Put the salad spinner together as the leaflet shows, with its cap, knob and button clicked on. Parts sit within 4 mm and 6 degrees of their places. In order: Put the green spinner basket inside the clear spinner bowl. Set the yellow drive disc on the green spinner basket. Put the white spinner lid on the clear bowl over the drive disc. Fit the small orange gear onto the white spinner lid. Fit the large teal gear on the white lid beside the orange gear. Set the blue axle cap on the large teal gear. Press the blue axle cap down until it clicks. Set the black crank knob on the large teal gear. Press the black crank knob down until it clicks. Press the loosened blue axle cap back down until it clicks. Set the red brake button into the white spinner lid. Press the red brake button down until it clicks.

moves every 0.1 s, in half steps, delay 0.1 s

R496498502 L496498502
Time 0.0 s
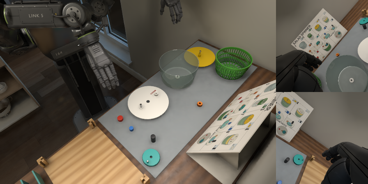C550 R465613363500600500554500416081t513490603i518589604m503590605r489590602l476588586e375568386 L523619456500600500446500584081t513510603i518411604m503410605r489410602l476412586e481587543

B505500500
B516500500
B528500500
B533500499
B530500499
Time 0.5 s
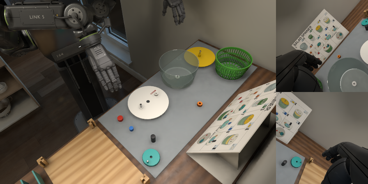C550 R469612358500600499554500416081t513490603i518589604m503590605r489590602l476588586e379568381 L527619450500600500446500584081t513510603i518411604m503410605r489410602l476412586e484587538

B519500500
hold
hold
hold
hold
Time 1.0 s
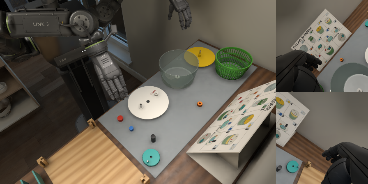C550 R472612352500600500554500416081t513490603i518589604m503590605r489590602l476588586e383568374 L531619445500600500446500584081t513510603i518411604m503410605r489410602l476412586e488587531

hold
hold
hold
hold
hold
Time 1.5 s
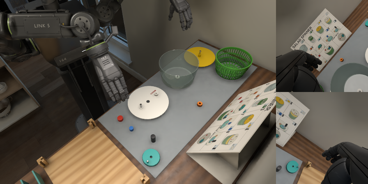C550 R473613350500600500554500416081t513490603i518589604m503590605r489590602l476588586e383568374 L531619443500600500446500584081t513510603i518411604m503410605r489410602l476412586e488587531

hold
hold
hold
hold
Li501500500r500507501l500501501
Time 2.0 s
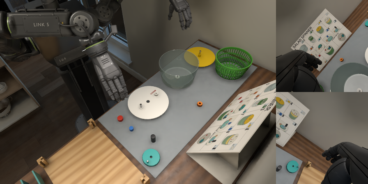C550 R473613351500600500554500416081t513490603i518589604m503590605r489590602l476588586e383568374 L531619443500600500446500584081t513510603i518411604m503410605r489410602l476412586e489587531

Lm501500500r500532497l501517506
Li502500500m502500500r501553476l505544499
Lr502547460l506553476
Lr501524458l504536460
hold
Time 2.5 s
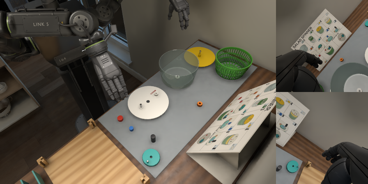C550 R473613351500600500554500416081t513490603i518589604m503590605r489590602l476588586e383568374 L531619444500600500446500584081t513510603i520411604m505410605r491465573l482463576e489587531

Lr500500493l500499485
Lr501500498l500500496
R489500500t500505501i500495501m500494500r500495500l500496502 L503502503t500495501i500508501m500506500r501500498l501500498
R478506494t500511501i500489501m500489500r500489500l500492504 L515510504499498498500t500489501i500514501m500511500
R460520487t500508501i500488501m500488500r500488500l500492504 L538526508498494496500t500489501i500514501m500512500
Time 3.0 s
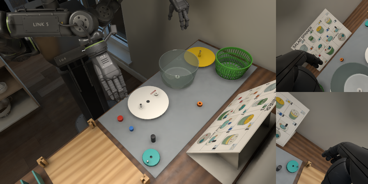C550 R472613351500600500554500416081t513492604i518586605m503587605r490587602l476586587e383568374 L532619444500600500446500584081t513508604i520416605m505414605r492466556l482467551e489587531

R438534479t500505500i500495500m500495500r500495500l500494503 L562546512496488495500t500487500i500511500m500512500l500500499
R420550471t500505500i500497500m500496500r500496500 L583566516495482493500t500488500i500511500m500512500
R403562468i500499500m500499500e416504467 L596580520493478494500t500488500i500511500m500512500
R394572465t500502500m500498500r500498500e410508467 L605590522492474492500t500487500i500511500m500512500
R388576463t500504500i500499500r500499500e408514468 L610594522492472491500t500490500i500505500m500505500
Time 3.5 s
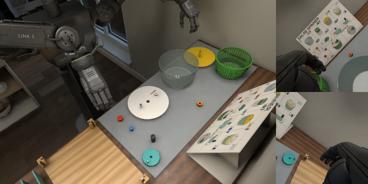C550 R457623345500600500554499416062t513502605i518576606m503577605r490577602l476578591e368568367 L549632447503600496437504577039t513487605i520437606m505435605r492466555l482467550e493591530

R388580463t500509500i500495500m500497500 L611596524493470488500t500497500i500504500m500505500
R388580463t500503500i500499500m500499500e403546457 L611598524493470488500t500497500m500503500
R388580463t500498500e398566450 L610598522493470488500t500498499i500504499m500503499
R390580462t500495500e396578451 L610600522491470489500t500499500i500500499m500502500
R395578463e400582460 L607596521493472490500t500499500i500499500
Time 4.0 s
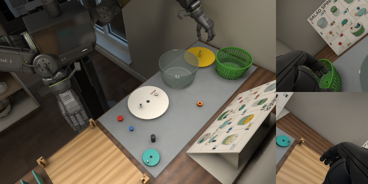C550 R435639337500600500554500416058t513505605i518575606m503575605r490576602l476578591e348578359 L572652451510599492423513563028t513481604i520442605m505440605r492466555l482467550e501599525

R403574468e404582470 L600592520493476490500
R419564474 L584580518494482492500
R437550481 L564564516495486493500
R458534488e464540492 L542544510
hold
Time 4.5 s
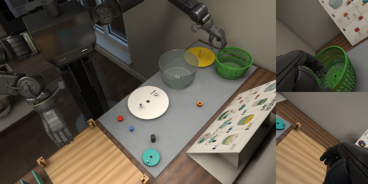C550 R420651332500600500554500416059t513503605i518575606m503575605r490576602l476578591e333591355 L588667454515598490417518552028t513481604i520440605m505441605r492466555l482467550e508610519

L508508503
hold
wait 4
L496496500
R494498501 L494494501
hold
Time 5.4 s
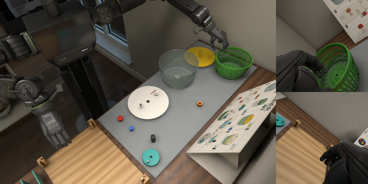C550 R419652331500600500554500416059t513503605i518575606m503575605r490576602l476578591e332592354 L589669454516598490416519552028t513481604i520440605m505441605r492466555l482467550e508611519

hold
hold
hold
L499506503
L500516504
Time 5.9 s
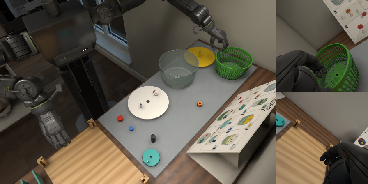C550 R419652331500600500554500416059t513503605i518575606m503575605r490576602l476578591e331592354 L589668454516598490416519552028t513481604i520440605m505441605r492466555l482467550e508611519

L501528506
L500536504
L497536503
L496530502
L496518502
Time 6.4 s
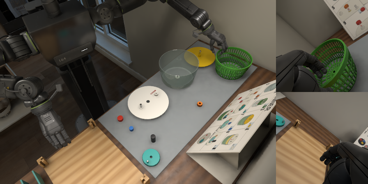C550 R419652331500600500554500416059t513503605i518575606m503575605r490576602l476578591e331592354 L589674455516598490416519552028t513481604i520440605m505441605r492466555l482467550e509613518

hold
hold
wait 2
Lt500495500i500505500m500505500
hold
Li500506500m500505500
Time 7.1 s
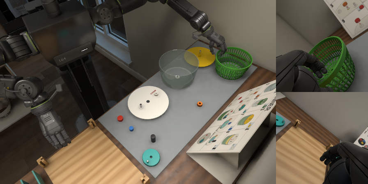C550 R419652331500600500554500416059t513503605i518575606m503575605r490576602l476578591e331592354 L589676455516598490416519552024t513479604i520442606m505443605r492466555l482467550e509614518

Lt500496500i500506500m500505500
Lt500496500i500506500m500505500
Lt500496500i500506500m500505500
Lt500496500i500506500m500505500
Lt500496500i500506500m500505500
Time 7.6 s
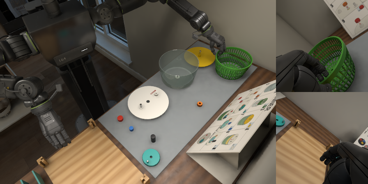C550 R419652331500600500554500416059t513503605i518575606m503575605r490576602l476578591e331592354 L589676455516598490416519552010t513473604i520451606m505450605r492466555l482467550e509614518

Lt500496500i500506500m500505500
Lt500495500m500506500
Lt500499500m500501500
Lt501484494i497509496m499507496r500500499l500500499
Lt504469483i495516491m499514490r500500497l500500498
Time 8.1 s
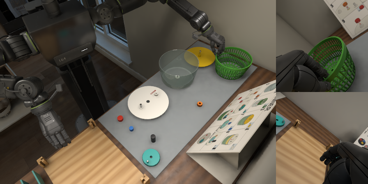C550 R419652331500600500554500416059t513503605i518575606m503575605r490576602l476578591e331592354 L589676455516598490416519552002t513470605i520456606m505455606r492466555l482467550e509614518

Lt506461473i494521487m498519486l501500498
L498492501t506462474i494521488m499518487l501500498
L496480502t506463475i493522488m499519487r500500498l501500498
L496460502499502498500r500500498
L496438502499508498500t505464476r500500498l500500498
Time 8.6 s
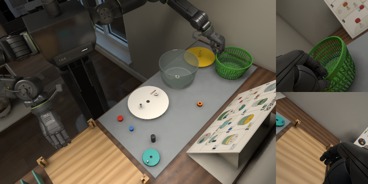C550 R419652331500600500554500416059t513503605i518575606m503575605r490576602l476578591e331592354 L589675455516598490416519552000t514467604i520457606m505456605r492467552l483467547e509613518

L492416501497516499500r499500498l500500498
L486396502497528497500
L478382501494536496500r500500498l500499498
L468380501494542496500
L457386501492546497500
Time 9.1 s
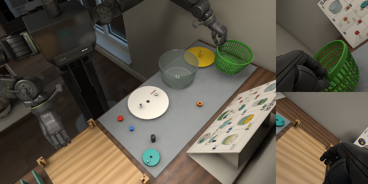C550 R419652331500600500554500416059t513503605i518575606m503575605r490576602l476578591e331592354 L588660455515598487423520561000t514466603i520456606m505456605r492467549l482467545e506607521

L444396502492548497500r500499499l500499499
L434410503492550497500
L422424501491550495500
L411440501492550497500
L404452500492550497500i493523487m498520486r499499499
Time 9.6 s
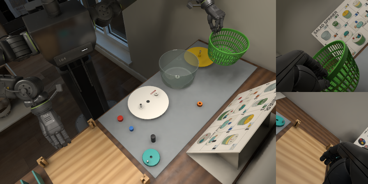C550 R419652331500600500554500416059t513503605i518575606m503575605r490576602l476578591e331592354 L576639455512597477450526583000t514466603i520456606m505456605r492466548l482466543e500605529

L396468501492548497500
L391480499492548497500
L385494502492548497500
L383506501493548499500
L387516501495544498500
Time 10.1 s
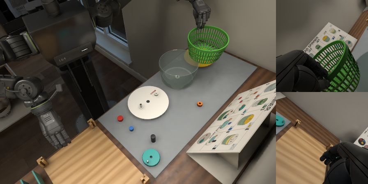C550 R419652331500600500554500416059t513503605i518575606m503575605r490576602l476578591e331592354 L555634454506595470480531593000t514466603i520456606m505456605r491465547l482465543e492605537

L395520500496538500500
L413522501496528500500
L435522500496520502500
L456518499498512501500
hold
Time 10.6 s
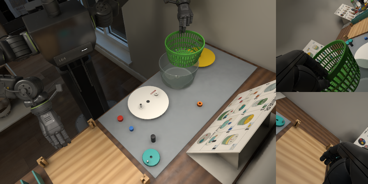C550 R419652331500600500554500416059t513503605i518575606m503575605r490576602l476578591e332592354 L539637454500594466500534594000t514466603i520456606m505456605r491465547l482465543e487607541

L487504501500504500500
hold
hold
hold
L498504501503500501500
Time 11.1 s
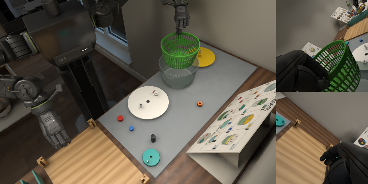C550 R419652331500600500554500416059t513503605i518575606m503575605r490576602l476578591e332592354 L536639454499594466503534594000t513466603i520456606m505456605r491465547l482465543e486608541

L499514503507500501500
L502530504512500502500t504465477r500499500l500499500
L502546506513500501500
L500572504
L499592503
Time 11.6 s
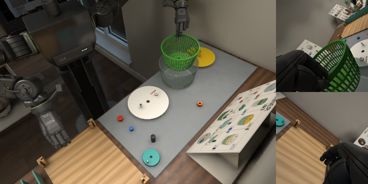C550 R419652331500600500554500416059t513503605i518575606m503575605r490576602l476578591e332592354 L537645455498596472502528596000t513466603i520456606m505456605r491464547l482465543e487607540

L496602502503500501500
L496600502
L496586502
L496568502
L496550502
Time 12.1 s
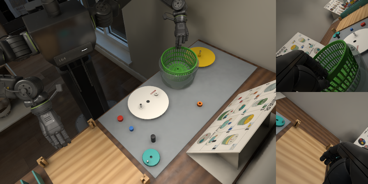C550 R419652331500600500554500416059t513503605i518575606m503575605r490576602l476578591e332592354 L537662455498596474502526596000t513466603i520457606m505456605r491464547l482465543e489610539

L496534502
L496520502
hold
hold
hold
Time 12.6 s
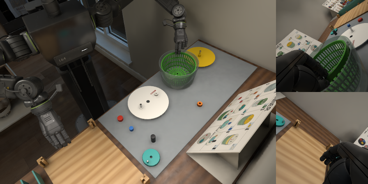C550 R419652331500600500554500416059t513503605i518575606m503575605r490576602l476578591e332592354 L537670455498597474502526596000t513466603i520457606m505456605r491464547l482465543e491612539

hold
hold
hold
L499498503
hold
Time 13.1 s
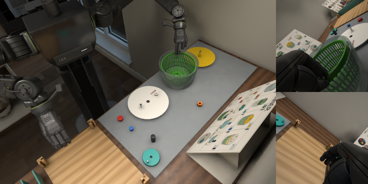C550 R419652331500600500554500416059t513503605i518575606m503575605r490576602l476578591e332592354 L537670455498597474502526597000t512466603i520456606m505456605r491464547l482465543e491612539

Lt506466478m498521485
hold
hold
L497498499t503481491i496512494m499511493
Lt500499500i500501500m501500500
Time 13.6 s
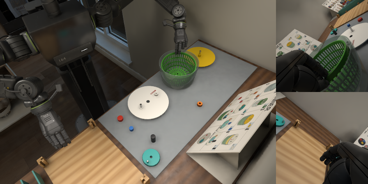C550 R419652331500600500554500416059t513503605i518575606m503575605r490576602l476578591e332592354 L537670455498597474502526597000t512466603i520456606m505456605r491464547l482465543e491612539

L498496496t500501500i501499500m500499500
L498494496t500502500i502499500m500499500
Lt500502499i501499499m500498499
L497492499t499503499i500498499m500498499
L498480501t500510500i501489499m500492499r500500501l500502502
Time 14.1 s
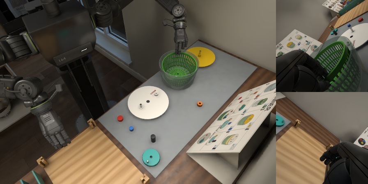C550 R419652331500600500554500416059t513503605i518575606m503575605r490576602l476578591e332592354 L537669454498597474502526597002t513468603i520453606m505453605r491464547l482465543e491612538

L499468503t500518501i500485499m500487500r500502505l500501503
L509460507502500499500t500525501i500483500m500483500l501502504
L524462516504500498500t500524500r500501503l500501502
L553474532510500498500t500520499r500500502l500500501
L580488544514500498500t500501500m500498500r500500502l500500501
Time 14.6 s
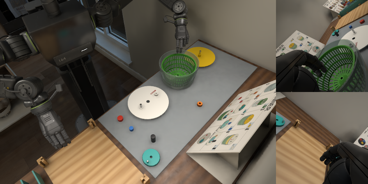C550 R419652331500600500554500416059t513503605i518575606m503575605r490576602l476578591e332592354 L539663456498597475502525597046t513494604i520435605m505435605r492466552l482467547e491611538

L601506552519500498500t500492501
L611522556522500499500t500490501r500500502l501500501
R498500501 L612538558525500498500r500500502l500500501
L608552558525500498500t500497500l500500501
L592564552523500497500l500500501
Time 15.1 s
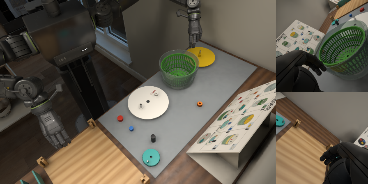C550 R419652331500600500554500416059t513503605i518575606m503575605r490576602l476578591e332592354 L560667466498599488503512599041t512488604i520434605m505434605r492466555l482467548e501615529

L575572542520500496500
L549566527515500495500l501500501
L526554515
L510534509
L502518504504500498500
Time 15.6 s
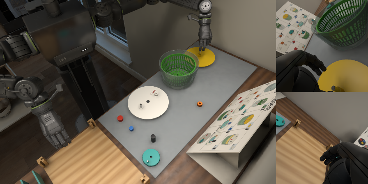C550 R419652331500600500554500416059t513503605i518575606m503575605r490576602l476578591e331592354 L572679473500600499503501600041t513487604i520434605m506434605r492466555l482467549e508619520

L499506503
hold
hold
hold
hold
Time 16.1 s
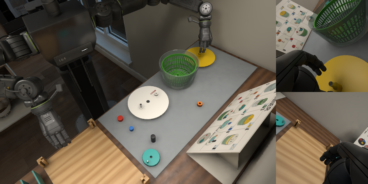C550 R419652331500600500554500416059t513503605i518575606m503575605r490576602l476578591e331592354 L573681474500600500503500600041t513487604i520434605m506434605r492466555l482467550e508620520

hold
hold
hold
hold
hold
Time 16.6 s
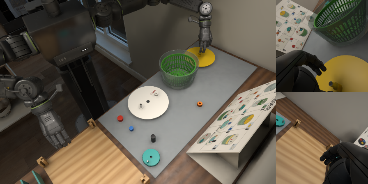C550 R419652331500600500554500416059t513503605i518575606m503575605r490576602l476578591e331592354 L573681474500600500503500600041t513487604i520434605m506434605r492466555l482467550e508620520

hold
hold
hold
hold
hold
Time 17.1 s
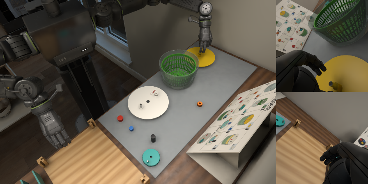C550 R419652331500600500554500416059t513503605i518575606m503575605r490576602l476578591e331592354 L573681474500600500503500600041t513487604i520434605m506434605r492466555l482467550e508620520

hold
hold
hold
hold
hold
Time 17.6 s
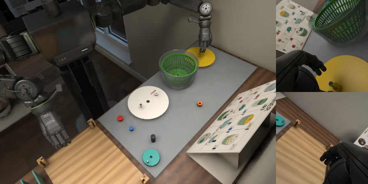C550 R419652331500600500554500416059t513503605i518575606m503575605r490576602l476578591e331592354 L573681474500600500503500600041t513487604i520434605m505434605r492466555l482467550e508620520

hold
L496510502t500495500i500505500m500505500
L497524503
L497540503i500505500
L498548501t501500500i500501500m499500500
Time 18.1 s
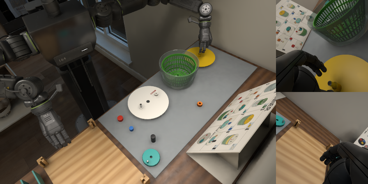C550 R419652331500600500554500416059t513503605i518575606m503575605r490576602l476578591e331592354 L573682474500600500503500600034t513484604i520438605m505438605r492466555l482467550e509620520

L498548501t500495500i499503500m500502500
L496540502t500499500i500502500
L496526502t500498500i500502500m500501500
Lt500492498i500504499m500504499r500500499l500500499
Lt500499500i500499500m500501500r500500501l500501501
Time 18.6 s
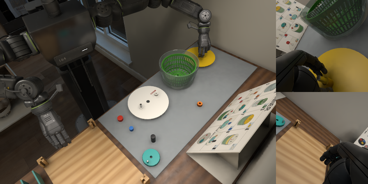C550 R419652331500600500554500416059t513503605i518575606m503575605r490576602l476578591e331592354 L573692474500600500503500600028t513481604i520441605m505440605r492466555l482467550e510622517

Lt500501500i500499500r500500501
Lr500500501
hold
Lt500498500i500502500m500502500r500500499
Lt500496500i500504500m500504500
Li500504500m500504500
Lt500496500i500505500m500504500
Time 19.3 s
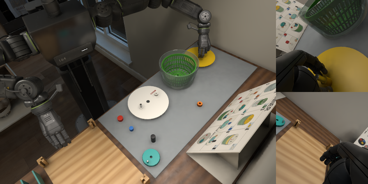C550 R419652331500600500554500416059t513503605i518575606m503575605r490576602l476578591e331592354 L573692474500600500503500600021t513478604i520444605m505444605r492466555l482468550e510622517

Lt500497500i500505500m500504500
Lt500497500i500505500m500504500
Lt500497500i500505500m500504500
Lt500497500i500505500m500504500
Lt500499500i500501500m500501500
